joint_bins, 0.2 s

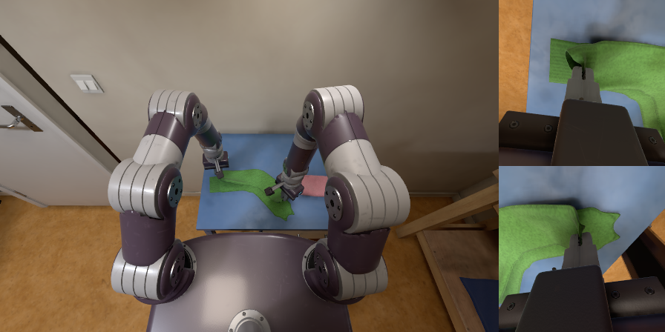R joints -9 30 38 108 -4 4 65, 346 -144 875, -1 -1 -100, -78 -63 1, 3. L joints -8 43 29 88 1 20 14, 457 129 871, 1 -1 -100, 11 -99 1, 3. Torso joints 779. Base. Head 0 58. Camera 12 0 1640, 53 0 -85, 0 -100 0

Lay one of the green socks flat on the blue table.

124 128 154 118 151 113 108 2 134 134 136 130 129 111 122 15 128 128 128 128 128 128
